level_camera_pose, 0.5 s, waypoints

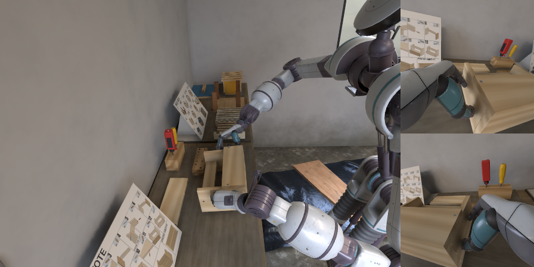R 74 769 1113, -7 75 -66, -99 3 14, 36, tips 17 20 153, 21 99 155, 8 54 93. L 36 767 786, 6 75 66, 100 0 -9, 38, tips 18 -18 153, 21 -98 155, 8 -54 93. Base. Camera 1704, -5 49 87, 100 9 0
R519692528493575434401503514036t500500500i500500500m500500500 L509692447506575566600500491038t500500500i500500500m500500500 B500500500

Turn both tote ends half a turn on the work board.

R518683524516569429406533510041t522494500i503499500 L509683450531569565594468489040t519503500i503503500
